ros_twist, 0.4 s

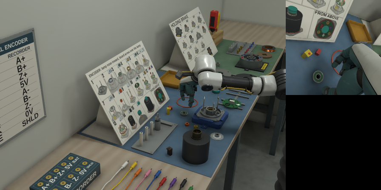R 403 -491 71, -3 1 -100, 36 -93 -2, 28, tips 15 17 124, 15 76 125, 6 44 74, -10 41 66, -21 39 60. Base. Camera 627 846 797, -3 -89 -46, -100 3 0

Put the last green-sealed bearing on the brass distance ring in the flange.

twist: {linear: {x: 0.017, y: -0.004, z: -0.046}, angular: {x: 0.00, y: -0.04, z: -0.03}}
gripper: {position: 0.028}
thumb: {thumb_x: 0.000, thumb_y: 0.000, thumb_z: 0.000}
index: {index_x: 0.000, index_y: 0.000, index_z: 0.000}
middle: {middle_x: 0.000, middle_y: 0.000, middle_z: 0.000}
ring: {ring_x: 0.000, ring_y: 0.000, ring_z: 0.000}
little: {little_x: 0.000, little_y: 0.000, little_z: 0.000}
cmd_vel: {linear: {x: 0.000, y: 0.000}, angular: {z: 0.000}}
